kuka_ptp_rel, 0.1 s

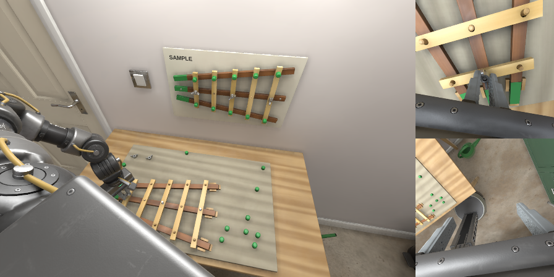R joints -29 140 46 109 -77 41 146, 453 -358 539, 0 0 -100, 0 -100 0, 110. L joints 55 83 -111 110 -37 -20 -167, 237 530 52, 0 0 -100, -100 8 0, 15. Torso joints 925. Base. Head 33 47. Camera 117 43 781, 58 37 -73, 54 -84 0

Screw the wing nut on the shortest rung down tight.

L: GRIP(46.3)
